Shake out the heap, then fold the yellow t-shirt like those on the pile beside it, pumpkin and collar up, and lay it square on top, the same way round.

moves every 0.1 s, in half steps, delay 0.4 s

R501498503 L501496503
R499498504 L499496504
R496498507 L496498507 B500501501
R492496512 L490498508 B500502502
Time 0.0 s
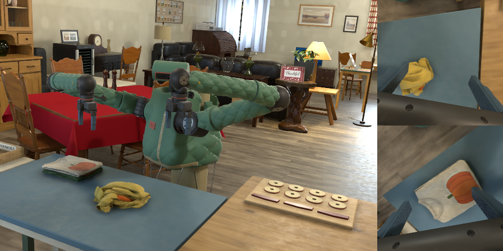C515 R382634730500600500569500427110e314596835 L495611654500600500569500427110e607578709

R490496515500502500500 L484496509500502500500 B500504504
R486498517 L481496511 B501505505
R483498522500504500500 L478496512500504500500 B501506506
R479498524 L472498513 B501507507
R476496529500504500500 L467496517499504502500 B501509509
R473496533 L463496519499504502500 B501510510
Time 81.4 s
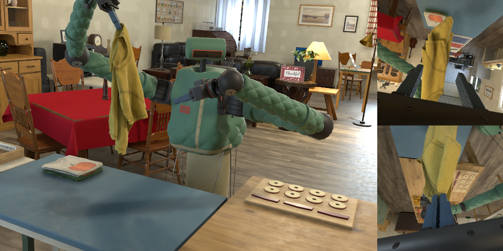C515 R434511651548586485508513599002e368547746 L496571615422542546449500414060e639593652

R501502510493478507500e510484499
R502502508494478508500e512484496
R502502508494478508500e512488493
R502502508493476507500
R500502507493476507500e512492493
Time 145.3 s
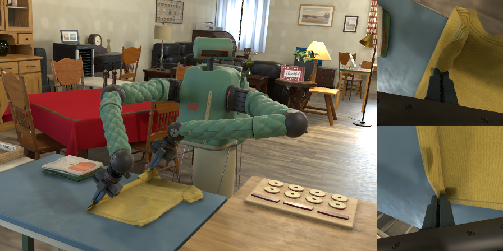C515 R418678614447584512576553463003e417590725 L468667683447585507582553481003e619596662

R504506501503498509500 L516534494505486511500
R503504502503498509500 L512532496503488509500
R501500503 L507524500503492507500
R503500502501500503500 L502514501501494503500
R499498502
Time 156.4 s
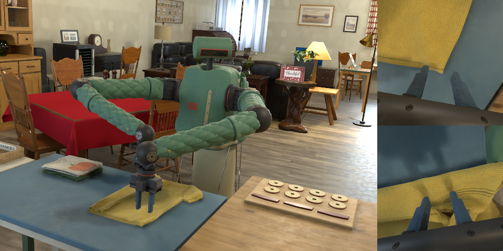C515 R459680682500600500547500588036e369591764 L470671590498600495590500456042e578591659

R534498484
R536498483 L501496503
R536498483
R533496483e532506466
R532496485
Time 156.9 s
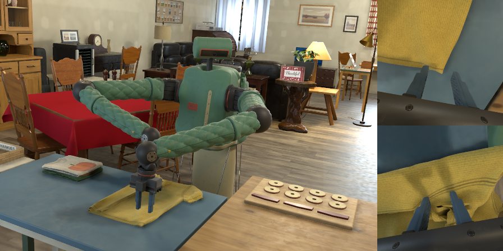C515 R467681678500600500547500588036e374592758 L470671590498600495590500456042e578591659

R533494486
R531494487
R528492487
R525488488
R526482491
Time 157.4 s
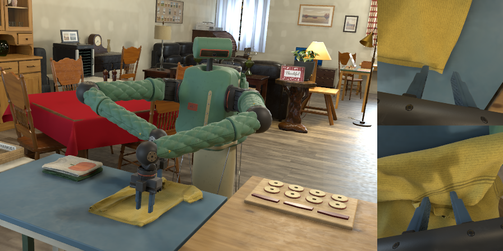C515 R475681673500600500547500588036e381592751 L470671590498600495590500456042e578591659

R522476493
R518468495
R515466496
R512470496e516494487
R507480497e511496491
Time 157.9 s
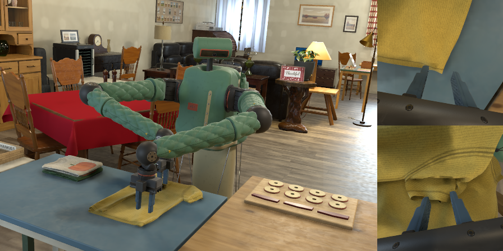C515 R482678670500600500547500588036e386592746 L470671590498600495590500456042e578591659

R502488501
hold
hold
hold
R495498511
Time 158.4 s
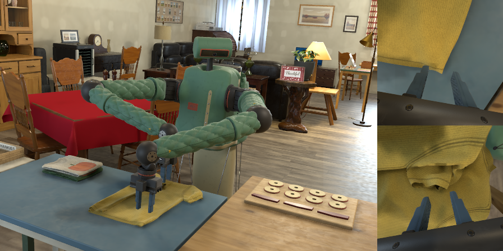C515 R485673669500600500547500588036e388588745 L470671590498600495590500456042e578591659

R488498521
R477498538
R469498549500500500503
R464500553
R462504554500500500504e464504536
R459508550
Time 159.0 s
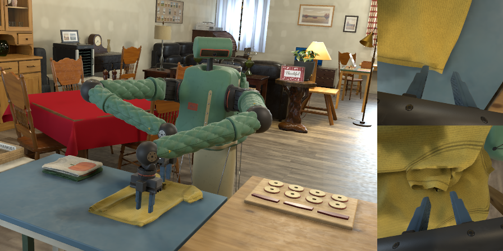C515 R483673671500600500547500588036e384588748 L470671590498600495590500456042e578591659

R457512546
R462524539
R467534531
R481532518
R489524509
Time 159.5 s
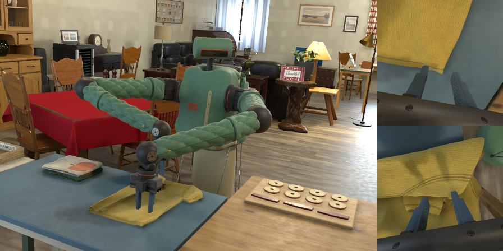C515 R474674684500600499547500588040e374588758 L470671590498600495590500456042e579591659

R491512506
R486504507
R478498512
R473496516e485500519
R472496517 L501496503
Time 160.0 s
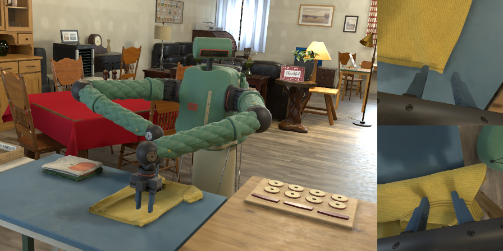C515 R468682689500600500547500588040e370593763 L470671590498600495590500456042e578591659

R477496513
R487492508
R494486506
R498474503
R499466502
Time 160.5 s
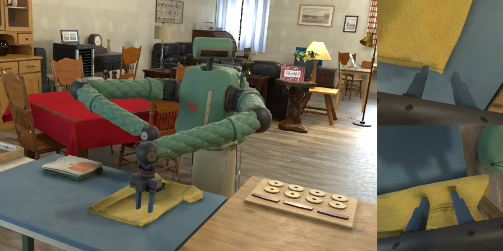C515 R462682692500600500547500588040e366592768 L470671590498600495590500456042e579591659

R499468502
R499478502
R501488503
hold
hold
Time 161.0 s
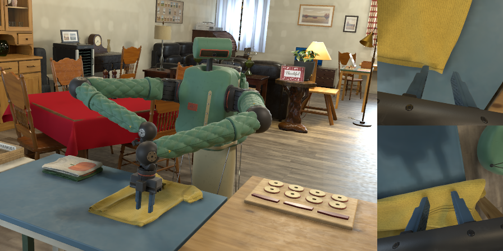C515 R460677693500600500547500588040e365589770 L470671590498600495590500456042e579591659

hold
R506494499500504500500
R509488497498510499500
R520482492497518498500
R528476487497524498500e518494476
R536472483495530497500
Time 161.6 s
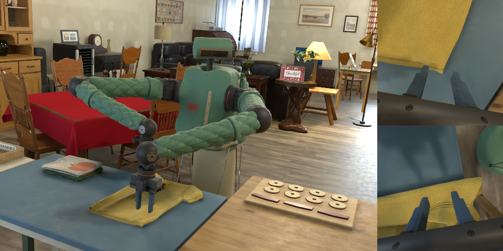C515 R460675693500600500547500588040e365589770 L470671590498600495590500456042e578592659

R537472481495532497503
R537476484496532495500
R536478483496534495500
R537480481493534496500
R538480479493534496500
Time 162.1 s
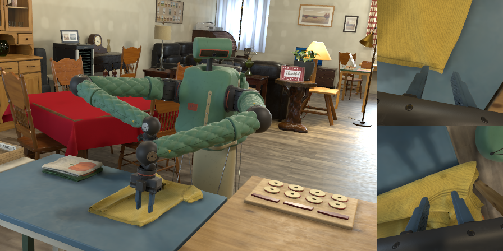C515 R466670689502600496564501577040e369586766 L470671590498600495590500456042e578591659

R539482481495532497500e526500469
R539486481496532495500e529500467
R538490479495532497500
R538492479495532497500
R539494478495532497500
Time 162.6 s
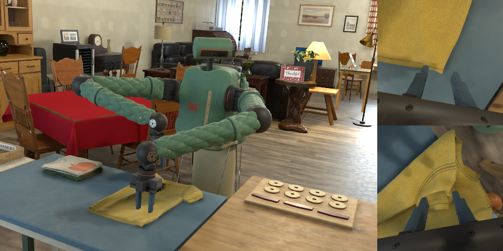C515 R476666684504600491584501554043e374585759 L470671590498600495590500456042e579591659

R539496478492532497500
R537498477493532500500
R538498475493534500500
R538498475493534500500e543502461
R538500475492532502500
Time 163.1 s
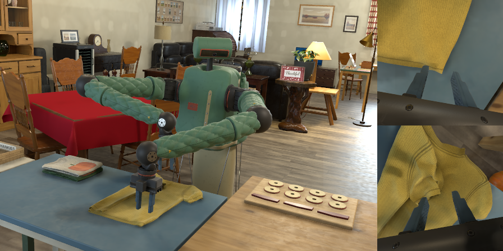C515 R486664678504599486596500528043e381584752 L470671590498600495590500456042e578591659

R538500475493532503500
R538502472494532501500
R538502472493532500500
R539504471493532500500
R539506471493534500500e554510462
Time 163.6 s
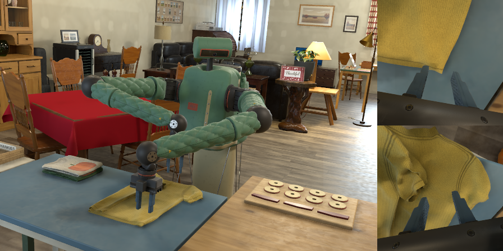C515 R496665671498598480600502499043e392583742 L470671590498600495590500456042e579591659

R542508470493534500500e557512461
R541508472492532502500
R540510469492532502500
R537514470494532501500
R535512473494528501500
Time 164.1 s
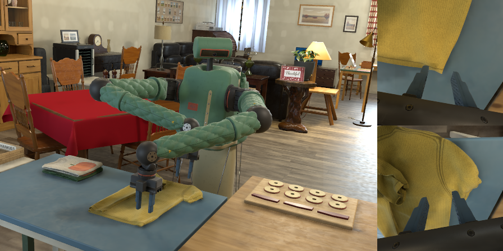C515 R506666662491597477595502470043e404584733 L470671590498600495590500456042e578591659

R529508478496522499500
R519504486496514499500
R508502496497508501500
hold
hold
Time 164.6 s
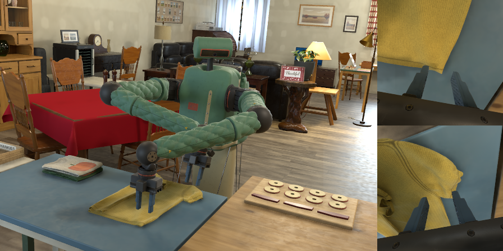C515 R515670654483595475584501445043e418587725 L470671590498600495590500456042e578591659

R498496503
hold
hold
hold
R498496503
hold
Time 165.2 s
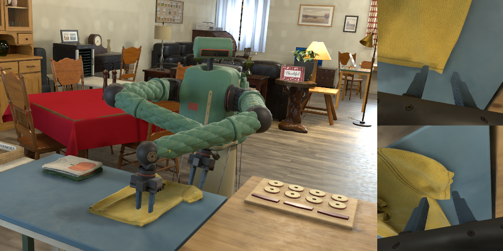C515 R517671653481595475581500441043e419588724 L470671590498600495590500456042e578591659

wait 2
R503500499501502498500 L498502503
R505506496502504497500e512516493 L498508503
R510516492503508495500 L496518502
R509524489505510496500 L496526502
R508532491505510496500 L496534502
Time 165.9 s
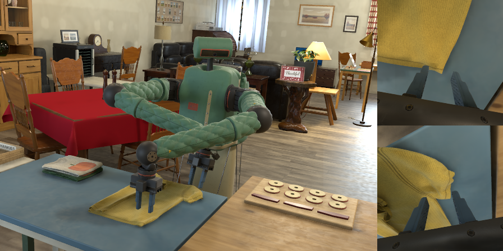C515 R517671653482595475580500441043e419588724 L470671590498600495590500456042e578591659

R503532495504508498500 L498536503
R500532500 L498532503
R499532502 L499530504e471530500
R499524502 L501522503
R499514502 L501512503
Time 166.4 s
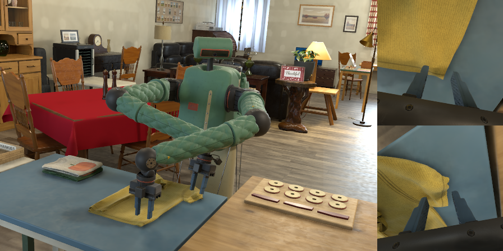C515 R519678650483597481576500435043e422594722 L469679590498600495590500456042e577596659

R499506502 L501504503
hold
hold
R496500502498500499493 L498502503501500498493
R495498504498500499486e500506500 L495500504501500498486
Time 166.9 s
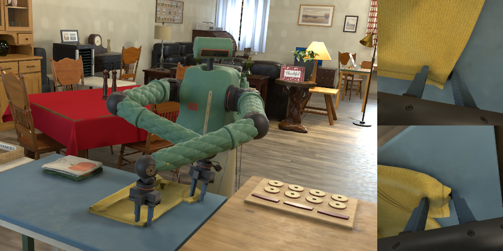C515 R519684650483597481575500434043e423598722 L469684590497600495590500456042e576598659

R494498506e500504500 L494500506498500499500
R496500507500500500490 L497500505498500499490
R496500507500500500490 L497500505498500499490
R497498505500500500493 L495500504498500499494
R497498505 L494500506
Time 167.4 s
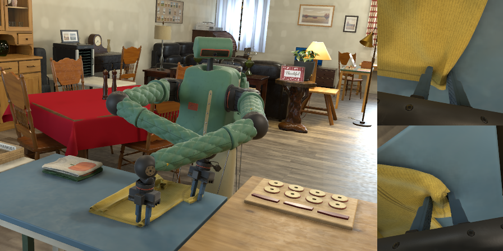C515 R518684650483597480575500434029e423597722 L469684590497600496590500456028e575598659

R497498505500500500495 L496502507500500500495
R496498507 L496502507
R496500507 L497500505500500500495
R496500507500500500495 L494500506
R496498507 L494502506
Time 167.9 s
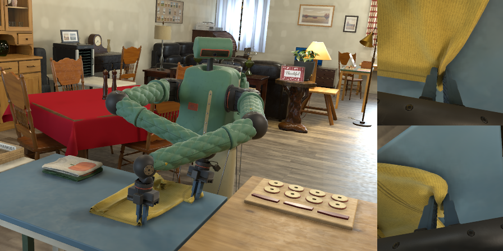C515 R517684651483597481575500434006e422597722 L467684591497600495590500456005e574598659

hold
hold
hold
hold
hold
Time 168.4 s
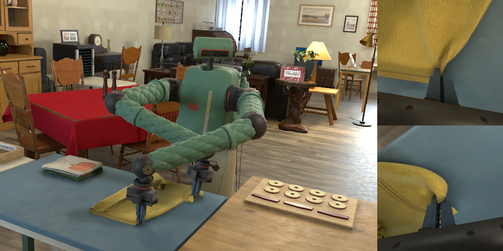C515 R517684652483597481575500434004e421597723 L466684591498600495590500456003e574598659

R499498502498498499500 L499500504
R499496502 L499496504499500497500
R498492503498498496500 L501492503498500496500
R498486503499498494500 L499488502498500496500
R498480503497496493500 L498482503496500495500
R499476504497496493500 L497480505494500494500
R497474505497496493500 L498480506494500494500
R495472504497494491500 L498482503496500492500
R492470504498492489500 L495484504496500492500
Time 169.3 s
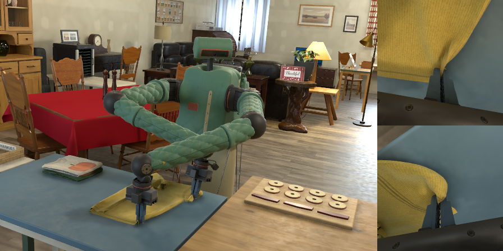C515 R516683652486597479576498436004e418596724 L466683591500600494590498456003e573597659

R487470508496492488500e466502518 L494486506494500491500
R483464511497492486500 L493486507493500488500e455498506
R477458513496490485500 L491486506492500487500e450494507
R473456516496490485500 L487482508492500487500
R469464518496490485500 L489490509492500487500
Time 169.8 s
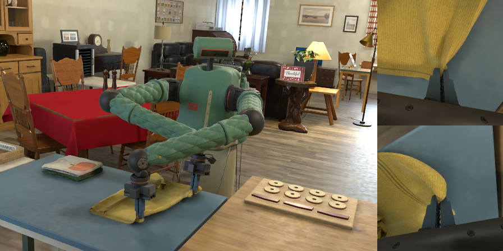C515 R515677652494597477579490440004e411595728 L466679592506599490589490456003e570594659

R469470518497490483500 L490492508492500487500
R467474517498490484500 L489494505492500487500
R464478517498490484500 L487496508492500487500
R463480519497488483500 L490494508490500486500
R461484522497488483500 L490494508490500486500
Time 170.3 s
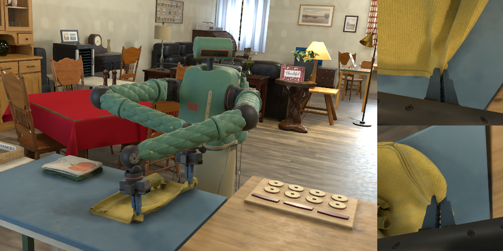C515 R509667656509596473582478447004e397594737 L463677593516597483588478457003e563589661

R458486523497488483500 L489494509490500486500
R459490521498488484500 L490494508492500487500
R462496521498490484500 L490496508492502487500
R465502520498490484500e462534542 L491498506493502488500
R463508519497490486500 L490500508493500488500
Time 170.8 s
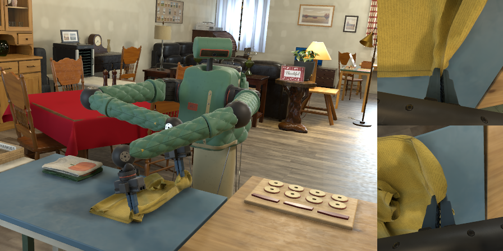C515 R500663660525593472583465456004e382599749 L460677594527593476584465459003e555588662

R463514519499490487500 L490502508493500488500
R468520519499490487500 L493506507493500488500
R472522517499490487500 L491504506492502490500
R474522514499490487500 L494502506492502490500
R477524513499490487500 L497504505493500488500
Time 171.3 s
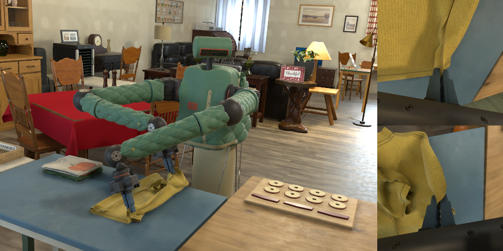C515 R489664665539588474581454464004e371606761 L457677596536588470580454461003e547587664

R481522511499490487500 L497504505493500488500
R483524511499490487500 L497506505494500491500
R484526509499490487500 L497506505494502491500
R487526508501490488500 L499506504494502491500e457526514
R490522508499492490500e499538512 L501504503494500491500
